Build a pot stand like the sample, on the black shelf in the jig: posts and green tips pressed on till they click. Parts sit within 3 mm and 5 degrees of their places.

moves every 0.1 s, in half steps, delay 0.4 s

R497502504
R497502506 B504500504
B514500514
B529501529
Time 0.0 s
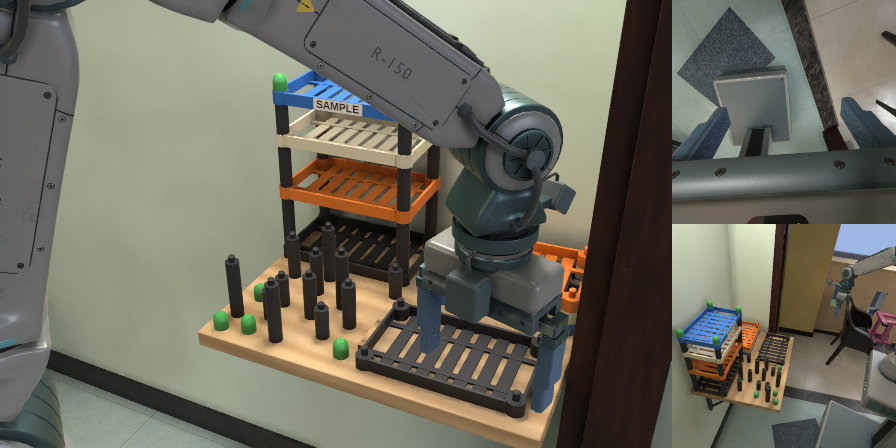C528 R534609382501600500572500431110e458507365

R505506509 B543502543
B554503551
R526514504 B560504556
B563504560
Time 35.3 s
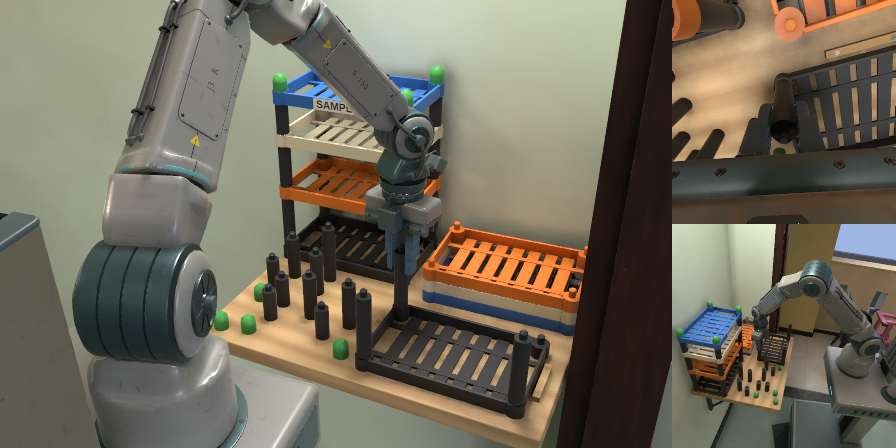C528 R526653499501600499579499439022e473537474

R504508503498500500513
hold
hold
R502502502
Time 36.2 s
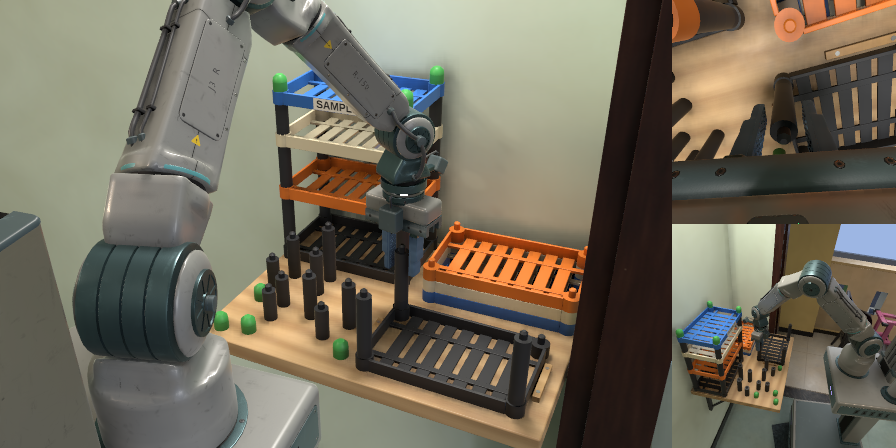C528 R526653499500600500579499439035e474537474

R486442514505498495500e456432434
R468458521509494493500e453432430
R445482538514490490500
R427502553518488487500
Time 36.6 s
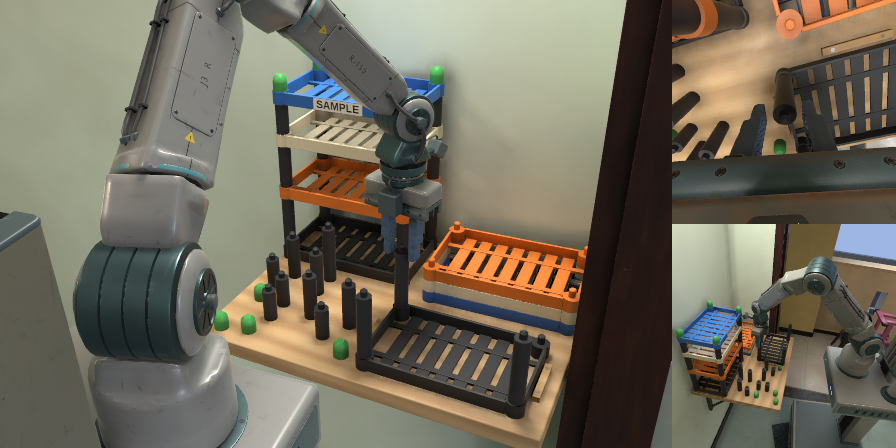C528 R525645499501600500579499439035e471533471

R417516566523486485500
R420524572525486486500
R427526575523488485500
R439524575520488489500
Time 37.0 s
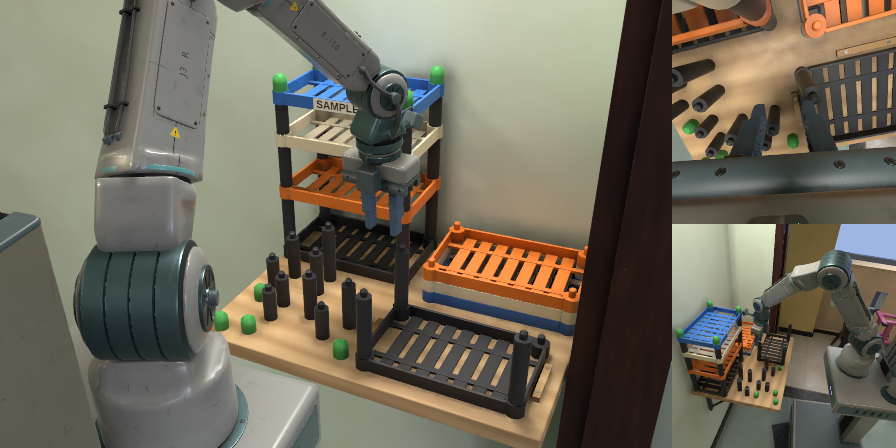C528 R516637505506599508582500443035e464526465

R458522560513492492500
R479518541507496497500
R490514523
R498506510502500500500
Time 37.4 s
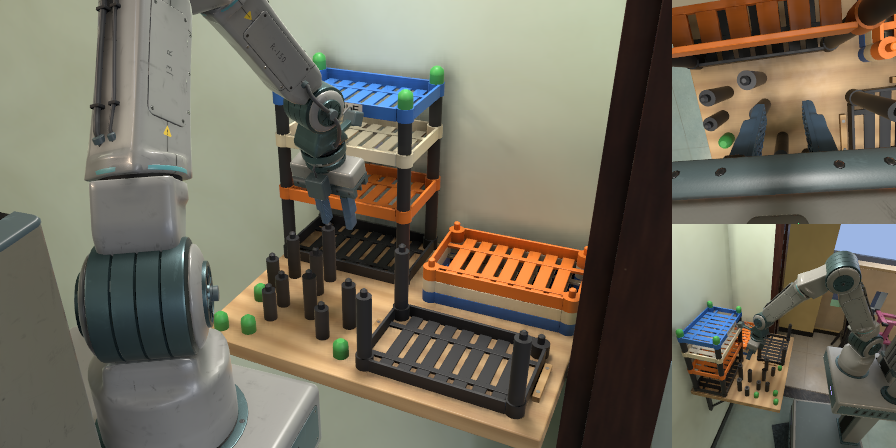C528 R499642519515596525587500452035e456524463

R503502505
hold
R503504505
R505516509
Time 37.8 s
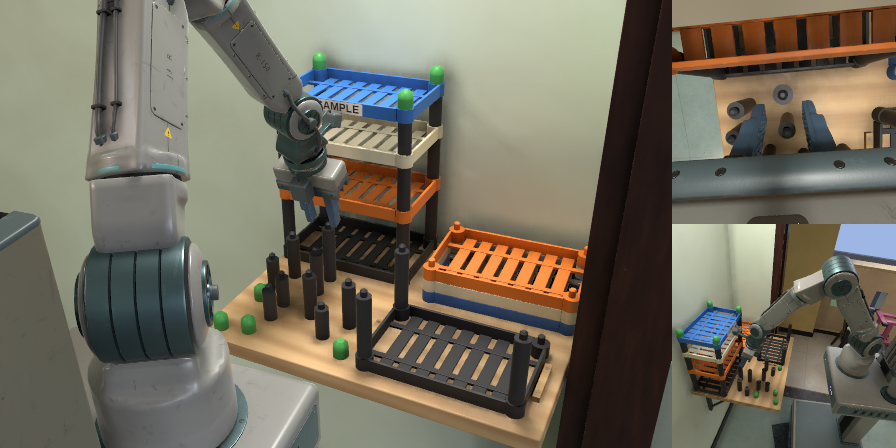C528 R494645526516594530589500454035e454527466

R508532513
R509548520
R511556522
R509550520
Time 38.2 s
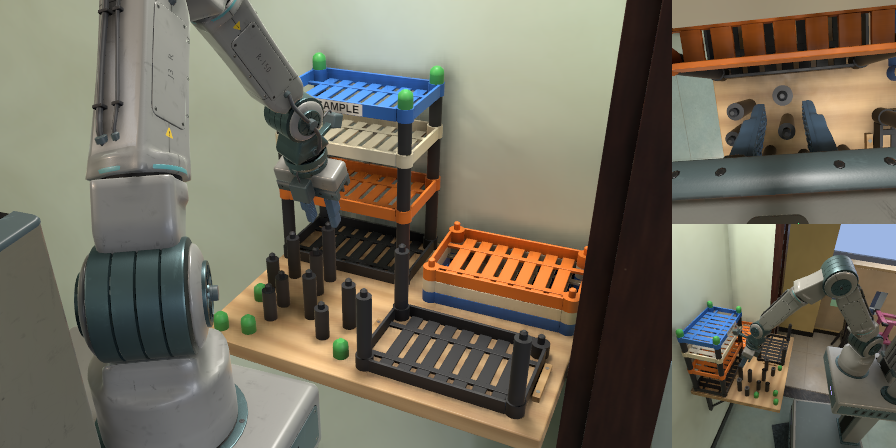C528 R495645526516594531589500454035e455527466

R508538515
R504522511
hold
R501504504
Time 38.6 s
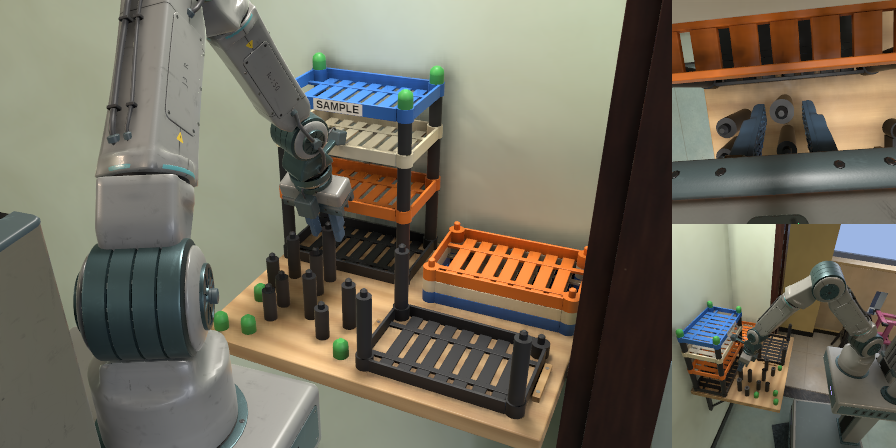C528 R496655530516594531589500454035e459532472

R501504504500500500465
hold
R501502504
hold
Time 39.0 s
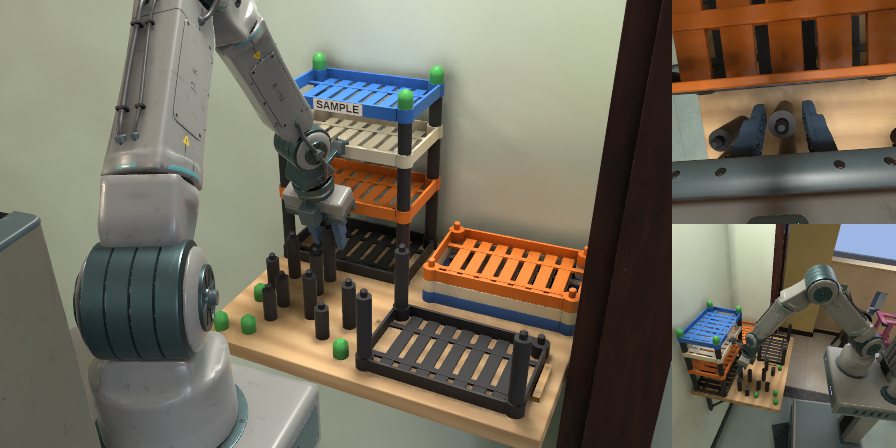C528 R497658531516594531589500454035e461536475

R501500504
R503490505
R508478501
R524474488500504502500
R545474473500508502500e504448448
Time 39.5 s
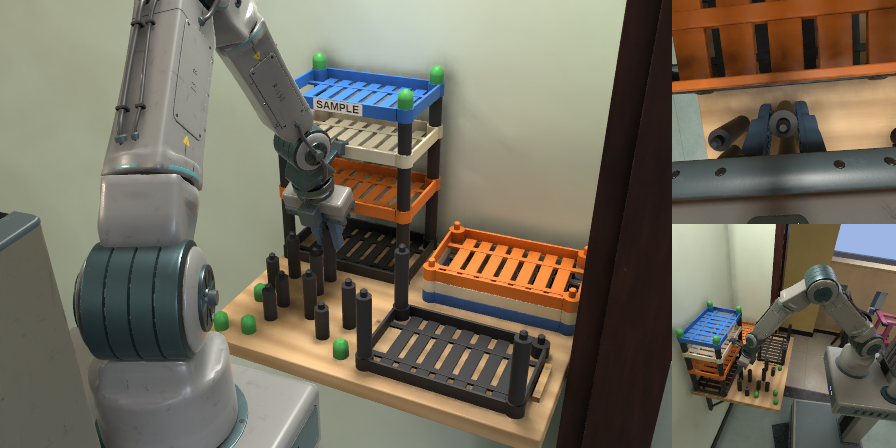C528 R497658531516594531589500454022e461536475

R569474460498518500500e507448446
R581476450498528500500e509450447
R588480445500534500500
R588484443500536500500
